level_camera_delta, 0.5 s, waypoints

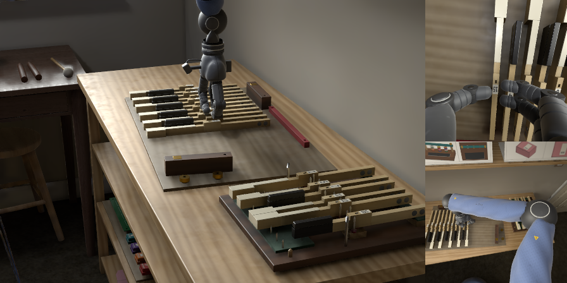R -3 659 1846, 0 100 0, -24 0 97, 14, tips 0 -19 159, 15 17 160, -15 17 160. Base. Camera 714, 0 37 93, 100 1 0

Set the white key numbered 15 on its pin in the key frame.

R501518500t500500500i500500500m500500500 B500500500
